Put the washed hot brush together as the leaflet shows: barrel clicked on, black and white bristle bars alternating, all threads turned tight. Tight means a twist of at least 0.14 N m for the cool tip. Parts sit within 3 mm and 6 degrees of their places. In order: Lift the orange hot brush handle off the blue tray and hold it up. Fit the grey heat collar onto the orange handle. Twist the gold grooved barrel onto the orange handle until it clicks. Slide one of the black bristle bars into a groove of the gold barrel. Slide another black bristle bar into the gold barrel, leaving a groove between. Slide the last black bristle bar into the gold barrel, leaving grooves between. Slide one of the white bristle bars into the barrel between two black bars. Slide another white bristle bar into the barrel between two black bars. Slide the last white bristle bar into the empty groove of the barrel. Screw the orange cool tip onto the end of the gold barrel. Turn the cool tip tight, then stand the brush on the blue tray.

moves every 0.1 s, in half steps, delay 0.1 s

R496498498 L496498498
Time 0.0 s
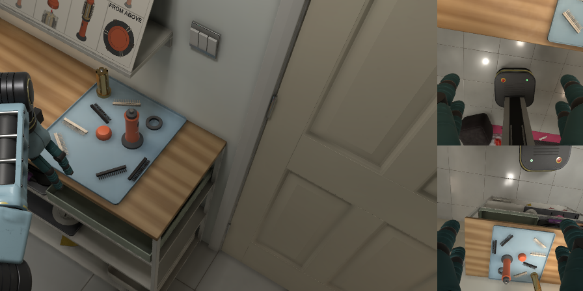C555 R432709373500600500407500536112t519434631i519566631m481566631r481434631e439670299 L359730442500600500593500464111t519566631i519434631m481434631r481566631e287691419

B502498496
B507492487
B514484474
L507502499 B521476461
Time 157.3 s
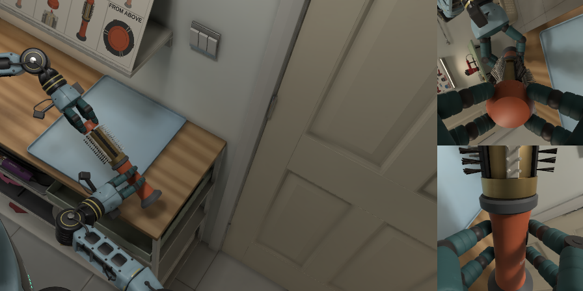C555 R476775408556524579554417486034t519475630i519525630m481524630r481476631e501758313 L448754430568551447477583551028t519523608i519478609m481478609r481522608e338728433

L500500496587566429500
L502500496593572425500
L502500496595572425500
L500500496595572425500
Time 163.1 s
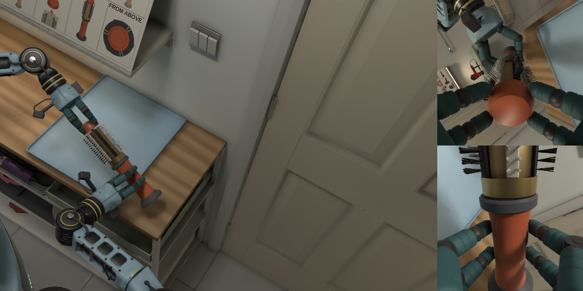C555 R475775408556524579554417487034t519475630i519525630m481524630r481476630e501757314 L448754430568551447471584545036t519526611i519474610m481474611r481526610e338727433

L499498497403426580500t500497499i500504499m500503499r500496499
L500498496403426580500
L500498496420438566500t500497499m500503499
L498498495450460540500t500499499i500501499r500499499
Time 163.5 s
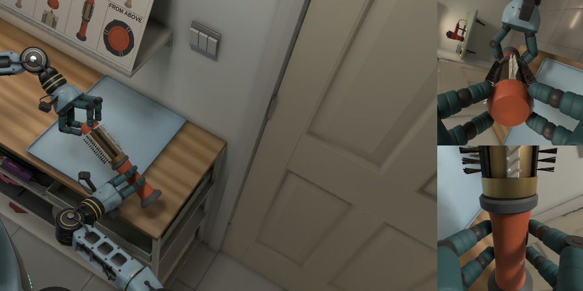C555 R476775408556524579554417487034t519475630i519525630m481524630r481476631e501757313 L448754430567552447430568478032t519525610i519476610m481475610r481524610e338725433

L497498497478482517500t500496497i500506496m500507496r500494496
Lt500493496i500511494m500511494r500489494
L499498497t500492496i500512493m500512493r500488493
hold
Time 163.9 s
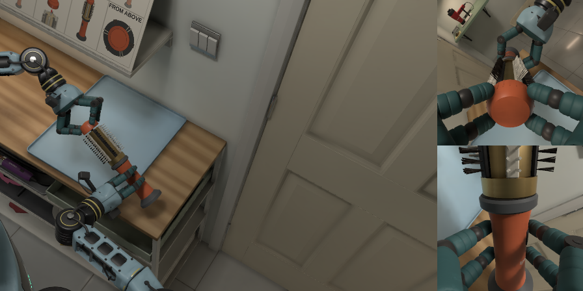C555 R475775408556524579554417487034t519475630i519525630m481524630r481476631e501757314 L448754430568551447428560465028t519523609i519478609m481478609r481522609e338725433

Li500510494
hold
L499498497506504496500
L499498497533524475500
L499498497563548449500
L497498497585566430500
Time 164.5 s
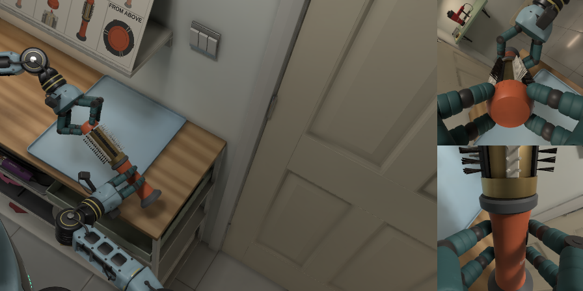C555 R475775408556524579554417487034t519475630i519525630m481524630r481476631e501757314 L448754430568551447430568477028t519523609i519478609m481478609r481522609e338725433

L497498497594572423500e501518503
L499498497597574422500
L499496497599574421500
L499496497599574421500
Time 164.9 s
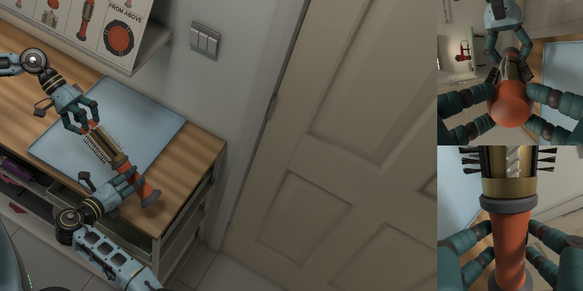C555 R475775408556524579554417487034t519475630i519525630m481524630r481476631e501758314 L448754430568551447470585543028t519523609i519478609m481478609r481522609e338728433

L497498497599574421500
L497498497599576421500
L499498497597576420500
L498496499597576422500
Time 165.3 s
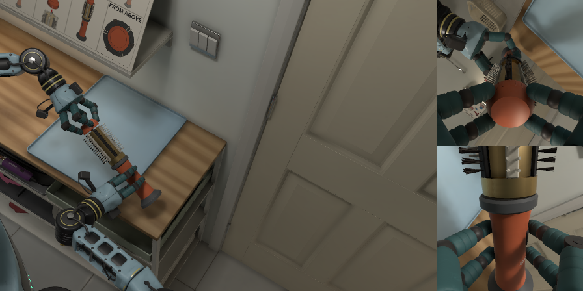C555 R475775408556524579554417487034t519475630i519525630m481524630r481476631e501758314 L448754430568551447531545584028t519523609i519478609m481477609r481522609e338729434

L498496499597574420500
L497496497597574420500
L497498497597574420500
L497498497599576421500e501514503
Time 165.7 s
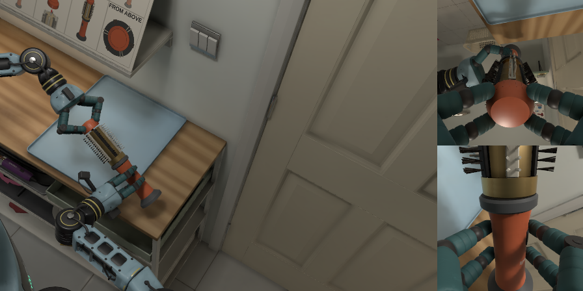C555 R475775408556524579554417486034t519475630i519525630m481524630r481476631e501758314 L448754430568551447571475566028t519523608i519478609m481477609r481522609e338730434

Re502492501 L497498497599576421500
L497498497599576421500e500514504
L497496497597576420500
L497498497597574420500
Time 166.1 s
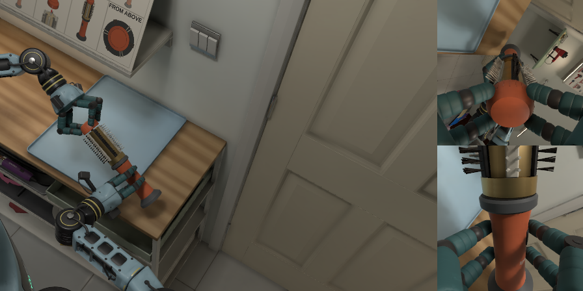C555 R475775408556524579554417486034t519475630i519525630m481524630r481476631e501757314 L448754430568551447562422503028t519523608i519478609m481477609r481522609e338732434

L499498497597574422500
L498498499597574422500
L498496499599576421500
L496496498599576421500
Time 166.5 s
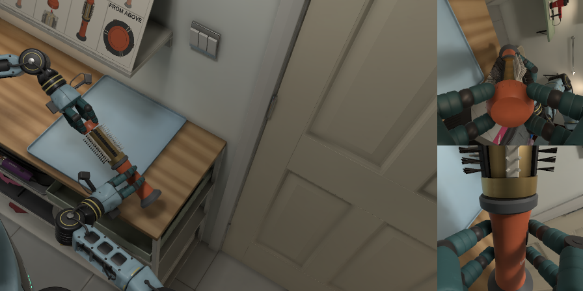C555 R475775408556524579554417486034t519475630i519525630m481524630r481476631e501756314 L448754430568551447511422438028t519523609i519478608m481477609r481522609e338733434

L497496497599576421500
L497498497597576422500
L499498497592572426500t500496498i500508496m500509495r500492496
L498498499566552448500t500498500i500503499m500503499r500497499
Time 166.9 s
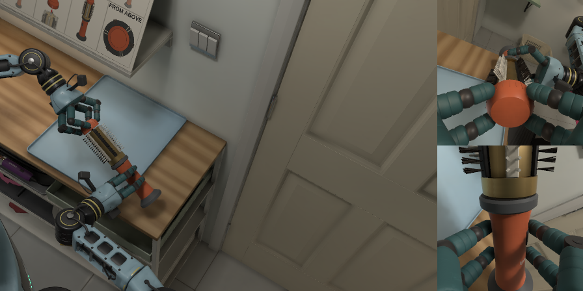C555 R475775408556524579554417486034t519475630i519525630m481524630r481476631e501756314 L448754430568551447452476415028t519523609i519478608m481477609r481522609e338734434

L496496498537528470500t500501500i500499500m500499500r500501500
Lt500502500i500497500m500497500r500502500e502506501
L497498497t500503501i500497501m500497501r500503501
hold
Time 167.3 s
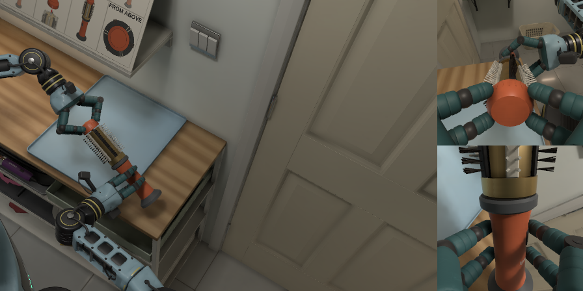C555 R475775408556524579554417486034t519475630i519525630m481524630r481476631e501757314 L448754430568551447436505423033t519525609i519475609m481475610r481525610e338735434

Lt500501501
hold
L500498496493496506500
L500498496467476527500
L500498496437452551500
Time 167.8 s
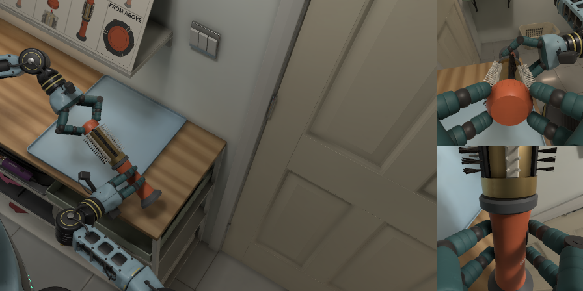C555 R475775408556524579554417487034t519475630i519525630m481524630r481476631e501757314 L448754430568551447437502422035t519526610i519474610m481474611r481526610e338735434

L500498496415434570500
L499500497406426577500
L499498497403426578500
L499498497403424578500e499498502
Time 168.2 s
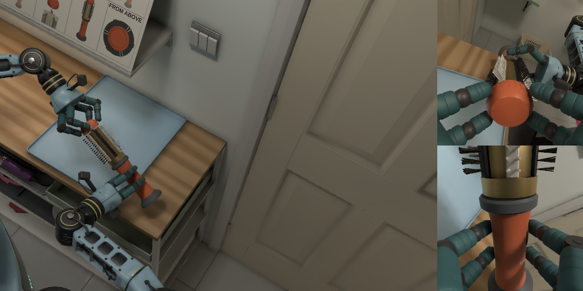C555 R475775408556524579554417487034t519475630i519525630m481524630r481476631e501757314 L448754430568551447478445419035t519526610i519474610m481474611r481526610e338733434

L500498496403426578500
L500498496403426580500
L499498497403426580500
L499498497403424580500
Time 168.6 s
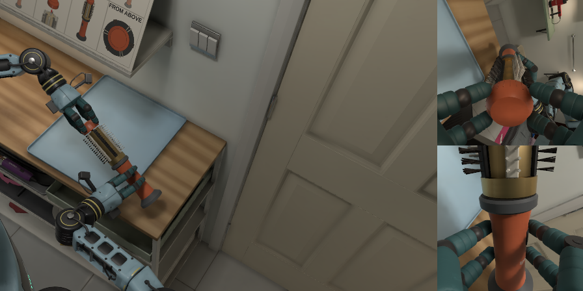C555 R475775408556524579554417487034t519475630i519525630m481524630r481476631e501757314 L448754430567551447539414467035t519526610i519474610m481474611r481526610e338733434

L499498497403424578500
L500498496403424578500
L500498496403426578500
Ri501454471m501455472r501545471 L499498497403426580500e501498503
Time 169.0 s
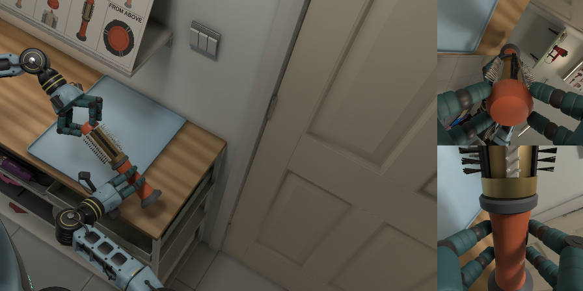C555 R475775408556524579554417487034t519475630i519525630m481524630r481476631e501757314 L448754430568551447572442537035t519526610i519474610m481474611r481526610e338731434

Ri501454471m501455472r501545471 L499498497403426580500
Ri501454471m501455472r501545471 L499498497403426580500
Ri501454471m501455471r501545471 L500498496403426578500
Ri501454471m501455471r501545471 L497498497403426578500
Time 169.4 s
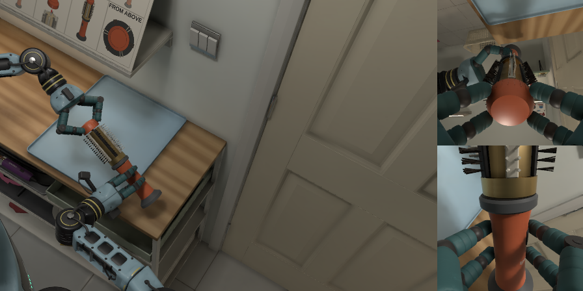C555 R475775408556524579554417487034t519475630i519525630m481524630r481476631e501757314 L448754430568551447557510582035t519526610i519474610m481474611r481526610e338730434

Ri501454471m501455472r501545471 L499498497403426580500
Ri501454471m501455472r501545471 L499498497403426580500
Ri501454471m501455472r501545471 L499498497403426580500e504494502
Ri501454471m501455472r501545471 L499498497403424578500
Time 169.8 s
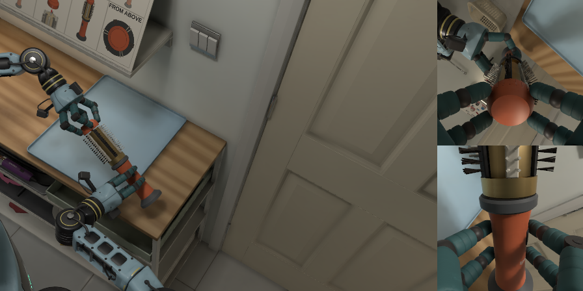C555 R475775408556524579554417487034t519475630i519525630m481524630r481476631e501757314 L448754430567551447502571571035t519526610i519474610m481474611r481526610e338728434

Ri501454471m501455472r501545471 L499498497403424578500
Ri501454471m501455472r501545471 L500498496403424578500t500496499i500504499m500503499r500496499
Ri501454471m501455472r501545471 L500498496401426579500e506490502
Ri501454471m501455472r501545471 L500498496407430575500t500501500m500503499r500501500
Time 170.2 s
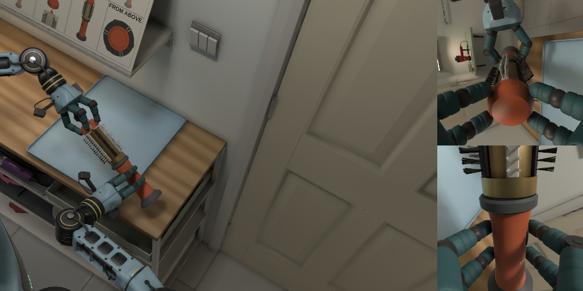C555 R475775408556524579554417487034t519475630i519525630m481524630r481476631e501757314 L448754430568551447445583511032t519524610i519476610m481475610r481525610e338726433

Ri501454471m501455472r501545471 L499498497434450552500t500499499i500501499m500500499r500501500
Ri501454471m501455471r501545471 L499498497466472529500t500495497i500506497m500505498r500495498
Ri501454471m501455471r501545471 Lt500491495i500510494m500509495r500489494
Ri501454471m501455472r501545471 Lt500490494i500513492m500513493r500486492
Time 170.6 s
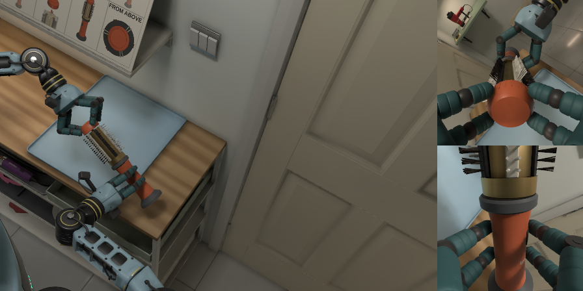C555 R475775408556524579554417487034t519475630i519525630m481524630r481476630e501757314 L448754430568551447428560466029t519523609i519478609m481476610r481524610e338725433

Ri501454471m502455472r502545471 Lt500492495i500512493r500488493
Ri502454471m502455472r502545471
Ri502454471m502455472r502545471 Lt500493496m500511494
Ri502454471m502455472r502545471
Ri502454471m502455472r502545471 L497498497517514486500t500490494i500514491m500515491r500486491
Ri502454471m502455472r502545471 L497498497547538461500i500515490r500485490
